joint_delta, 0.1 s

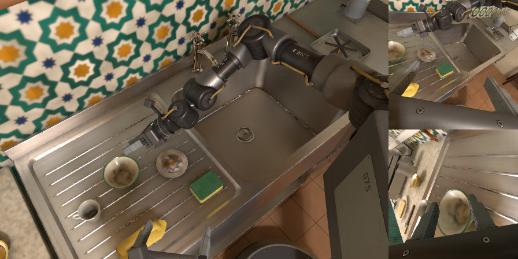R joints 75 51 -106 99 -3 -26 -48, 673 -265 1010, 79 34 -52, -3 -82 -57, 50. L joints 70 36 -50 117 -61 16 -91, 460 32 1230, -8 -88 -46, -99 0 16, 110. Torso joints 849. Camera 403 199 1851, 8 -55 -83, -99 -14 0

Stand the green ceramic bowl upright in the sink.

R504469483480468471479500
